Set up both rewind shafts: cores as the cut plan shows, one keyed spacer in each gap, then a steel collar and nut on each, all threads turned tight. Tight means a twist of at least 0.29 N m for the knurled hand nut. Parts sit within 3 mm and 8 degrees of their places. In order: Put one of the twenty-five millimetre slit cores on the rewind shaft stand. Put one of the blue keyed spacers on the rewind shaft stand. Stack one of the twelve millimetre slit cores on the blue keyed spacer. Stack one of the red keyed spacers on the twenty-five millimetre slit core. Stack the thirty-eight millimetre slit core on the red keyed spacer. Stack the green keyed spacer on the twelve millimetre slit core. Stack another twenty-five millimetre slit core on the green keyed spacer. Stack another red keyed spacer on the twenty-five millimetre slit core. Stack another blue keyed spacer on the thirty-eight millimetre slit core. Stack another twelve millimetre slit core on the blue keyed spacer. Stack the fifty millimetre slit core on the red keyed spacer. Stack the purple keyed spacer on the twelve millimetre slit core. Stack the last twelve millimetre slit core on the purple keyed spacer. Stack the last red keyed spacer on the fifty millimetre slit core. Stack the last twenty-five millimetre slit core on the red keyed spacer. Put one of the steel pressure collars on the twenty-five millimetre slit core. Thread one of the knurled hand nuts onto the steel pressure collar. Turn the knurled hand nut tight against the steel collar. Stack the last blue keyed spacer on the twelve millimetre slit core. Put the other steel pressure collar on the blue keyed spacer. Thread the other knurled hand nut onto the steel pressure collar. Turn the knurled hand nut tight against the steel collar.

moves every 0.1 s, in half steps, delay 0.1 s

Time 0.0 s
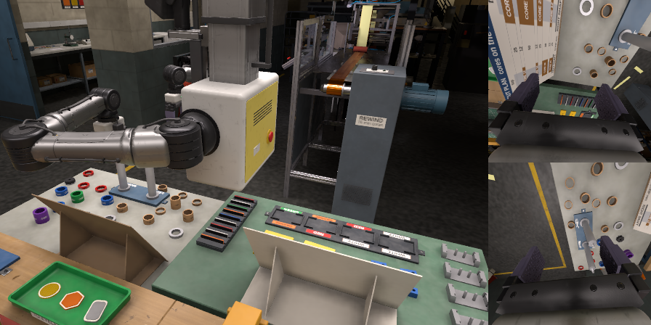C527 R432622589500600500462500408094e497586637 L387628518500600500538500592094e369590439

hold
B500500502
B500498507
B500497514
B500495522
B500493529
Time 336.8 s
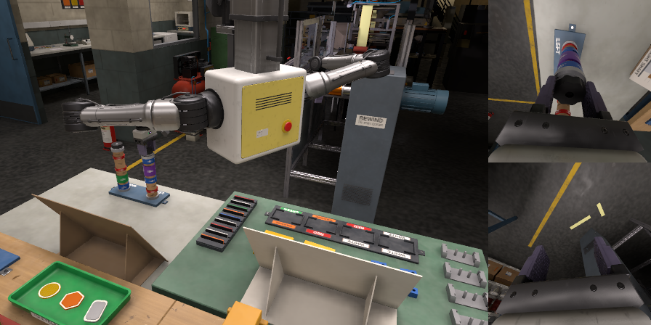C527 R591621667492600496459500591076e637564600 L396660585501600500447500415046e367595511

L496498502500618500500
L496498502500618500500
L498498503500612500511e499488502
L498498503502574501500
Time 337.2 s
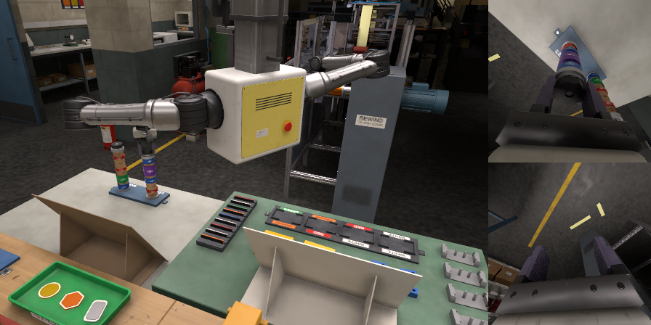C527 R591621667492600496459500591076e637564600 L396660585501600500401500483046e367593512

hold
L498498503500504500500
hold
L501502498500500500500
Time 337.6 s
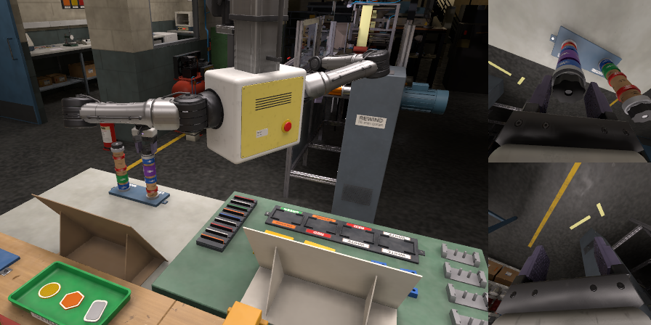C527 R591621667492600496459500591076e637564600 L395660586500600500401500516057e367592512

L501502498500492500500
L501500498500454500500
L500500500500410500500
L500500500500386500500e500504497
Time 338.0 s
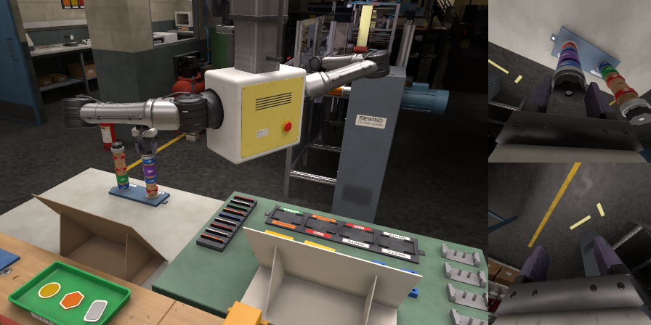C527 R591621667492600496459500591076e637564600 L396660586500600500400500504057e367592512

L500500500500380500500
L500500500500380500500
L500500500500380500500
L500500500500380500500e502506501
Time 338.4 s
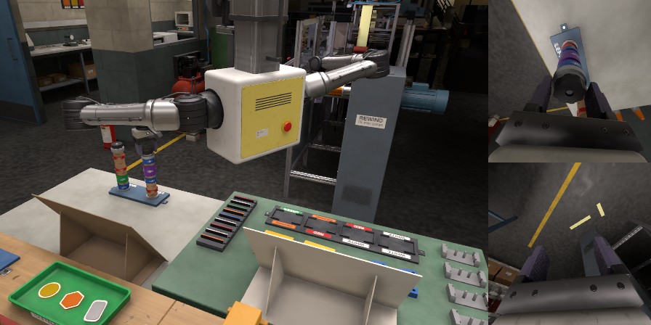C527 R591621667492600496459500591076e637564600 L396660586500600500429500429057e367594512

L500500500500380500500
L499500502500382500500
L500502500500380500500
L500500500500380500500e500504497
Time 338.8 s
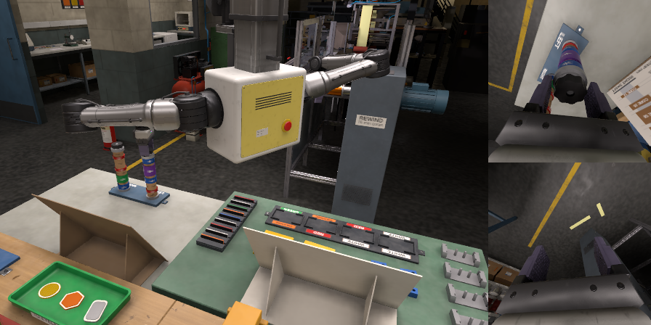C527 R591621667492600496459500591076e637563600 L396660586500600500506500400057e367596511

L500500500500380500500
L500498500500380500500
L500500500500380500500
L500500500500382500500e502508501
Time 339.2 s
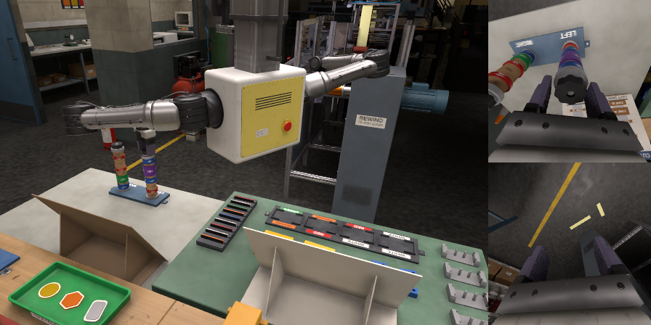C527 R591621667492600496459500591076e637563600 L396660586500600500579500439057e367597511

L500500500500382500500
L500500500500380500500
L501502498500380500500
L500500500500380500500e500504497
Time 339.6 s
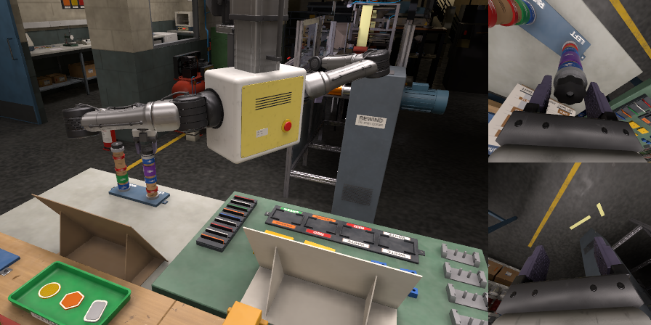C527 R591621667492600496459500591076e637563600 L396660586500600500598500518057e367600510

L500500500500380500500
L499498502500380500500
L500500500500382500500
L500500500500382500500
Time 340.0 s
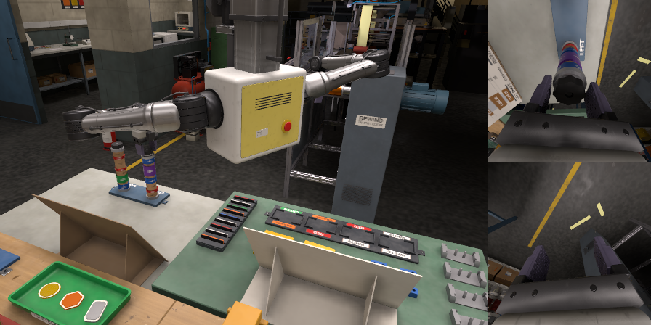C527 R591621667492600496459500591076e637564600 L396660586500600500552501586057e367602510

L500500500502380501500e501508496
L500500500502380501500
L500500500500388500477
L500502500501428498500
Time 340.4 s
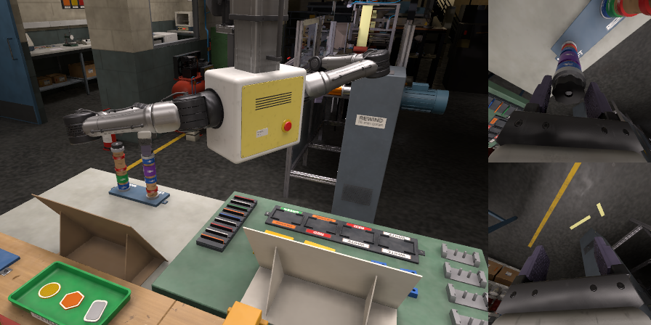C527 R591621667492600496459500591076e637563600 L396660586499600500470500596057e368604510

L500500500500470500500
hold
L500500500
hold
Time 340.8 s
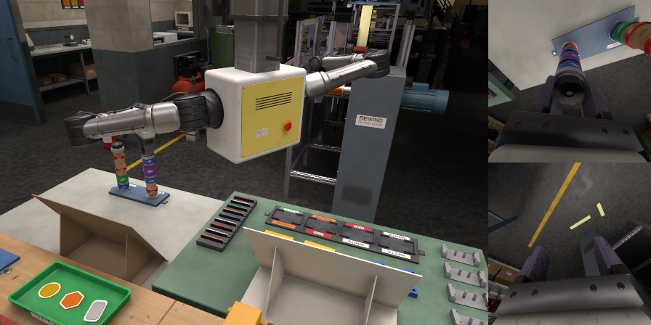C527 R591622667492600496459500591076e637563600 L396660585500600499441500581046e368605509

hold
hold
L499500502500548500500e497490500
L499500502500596500500
L499500502500620500500
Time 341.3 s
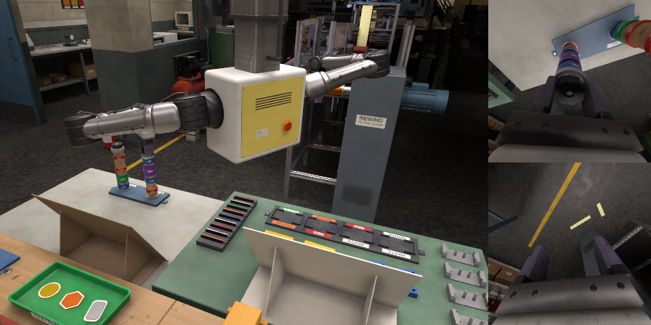C527 R591622667492600496459500591076e637564600 L396660585500600499450500586046e368605509

L499500502500620500500e497486500
L499500502500620500500
L499500502500620500500
L499500502500620500500e499490502
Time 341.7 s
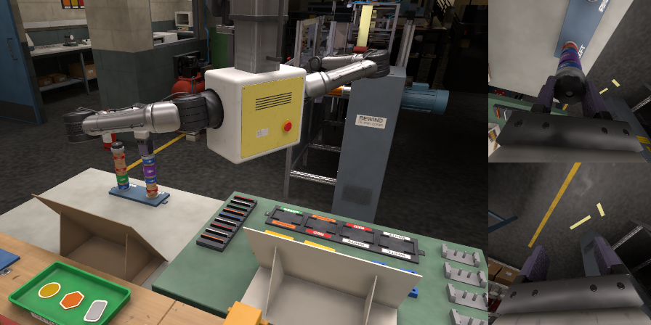C527 R591621667492600496459500591076e637564600 L396660586499600500531500595046e368602510

L499500502500620500500
L499500502500620500500
L499500502500620500500e497486500
L497500500500620500500
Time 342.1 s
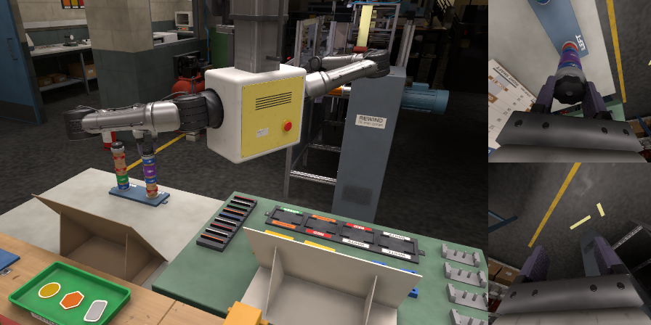C527 R591621667492600496459500591076e637563600 L396660586500600500592500539046e367601510

L497500500500620500500
L497500500500620500500
L497500500500618500500e499486504
L497500500500620500500
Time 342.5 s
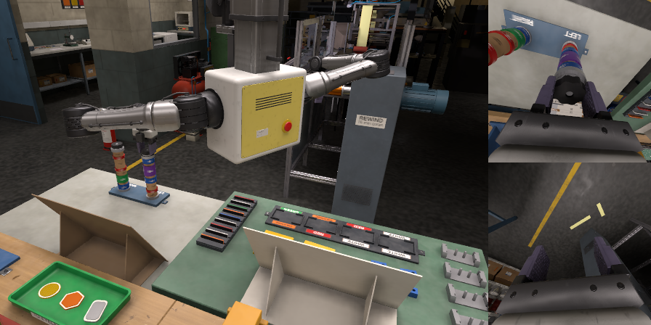C527 R591621667492600496459500591076e637564600 L396660586500600501590500457046e367599510

L497500500499620502500
L497500500499620502500
L497500500499620502500e499488504
L496500502499618502500
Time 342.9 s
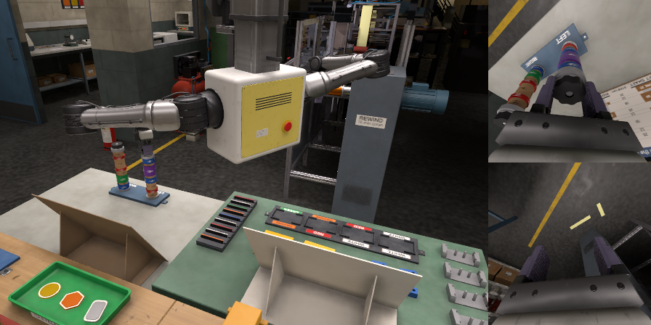C527 R591621667492600496459500591076e637564600 L396660586501600500528500404046e367596511

L496500502499618502500
L496500502499620502500
L496500502499620502500e499488504
L496500502500620500500
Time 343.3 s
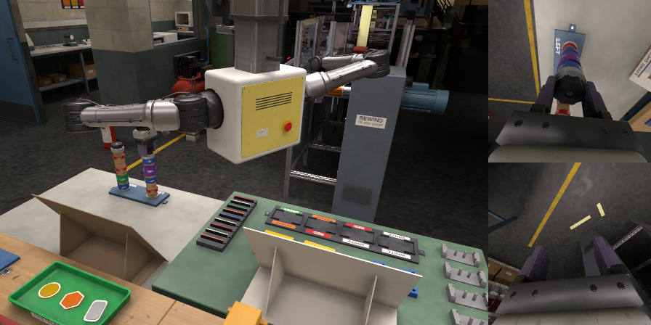C527 R591621667492600496459500591076e637564600 L396660585501600500447500415046e367595511

L496500502502620501500
L496500502502620501500e501490506
L498500503502612501511
L498500503502572501500
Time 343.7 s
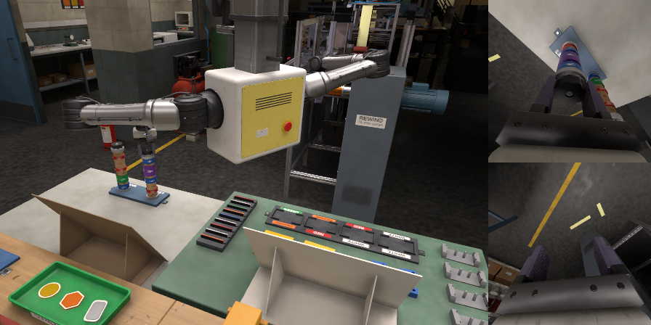C527 R591621667492600496459500591076e637564600 L396660585501600500401500484046e367593512

L498500503502530501500
hold
hold
hold
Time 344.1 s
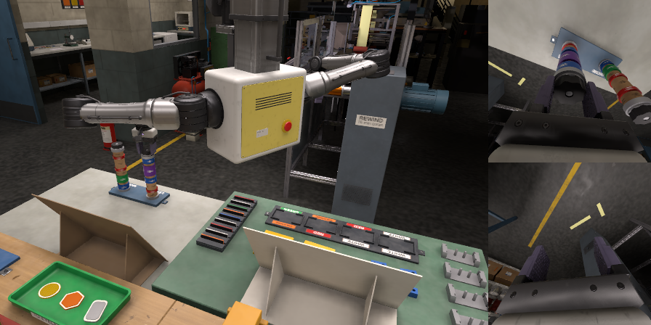C527 R591621667492600496459500591076e637563600 L396660586500600500401500516052e367592513

L501500498500492500500
L500500500500454500500
L500500500500410500500
L500500500500386500500e500504497
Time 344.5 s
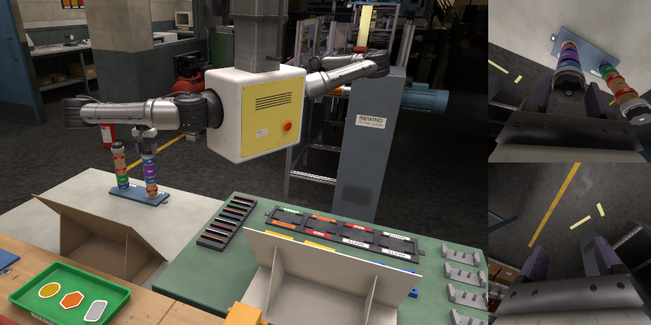C527 R591621667492600496459500591076e637563600 L396660586500600500400500504057e367592512

L500500500500380500500
L500500500500380500500
L500500500500380500500
L500500500500380500500e500504497
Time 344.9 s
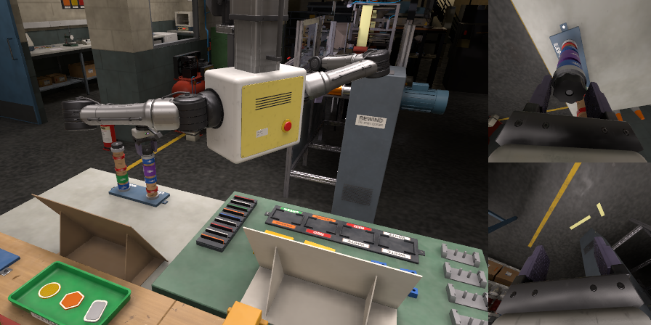C527 R591621667492600496459500591076e637563600 L395660586500600500429500429057e367594512

L500500500500380500500
L500500500500380500500
L500500500500382500500
L500500500500380500500e500504497
